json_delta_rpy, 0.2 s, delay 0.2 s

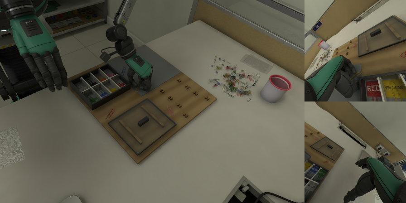R 430 9 207, 0 0 -100, 100 0 0, 96, tips 15 -12 123, 21 106 124, 4 106 125, -13 107 122, -28 104 102. L 465 291 7, 4 2 -100, -91 -42 -5, 1, tips 17 -34 106, 19 -55 108, 7 -43 73, -10 -40 65, -21 -40 59. Camera 892 -104 609, -43 49 -75, 64 76 13

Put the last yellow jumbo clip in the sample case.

{"left": {"position": {"x": -1.7, "y": -3.0, "z": 33.0}, "rotation": {"roll": 0.0, "pitch": 0.1, "yaw": -3.7}, "grip": 0.00, "middle": {"middle_x": 0.0, "middle_y": 0.0, "middle_z": -1.1}, "ring": {"ring_x": 0.0, "ring_y": 0.0, "ring_z": -1.3}, "little": {"little_x": -0.3, "little_y": -0.1, "little_z": -1.4}}}
